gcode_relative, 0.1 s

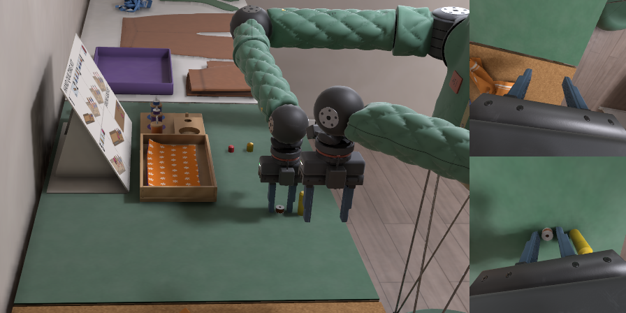R 630 101 14, 0 0 -100, -99 12 0, 32. L 649 430 181, 0 0 -100, -99 11 0, 59. Camera 1134 1622 891, -22 -88 -43, -97 22 6

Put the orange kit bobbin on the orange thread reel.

T1 G91 G1 X0.0 Y0.0 Z0.0 A0.0 B0.0 C0.0 S26.4
